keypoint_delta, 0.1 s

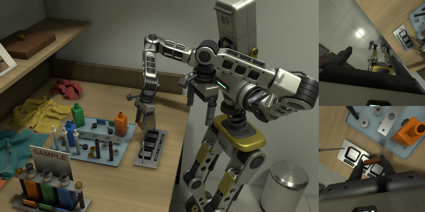R -62 847 1123, -20 96 -18, -53 4 85, 49. L 150 534 782, 0 100 0, -40 0 92, 110. Base. Camera 977, 2 55 83, 100 -4 0

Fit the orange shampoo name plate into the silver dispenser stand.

R540524454463495506503497510 L500500500 B500500500
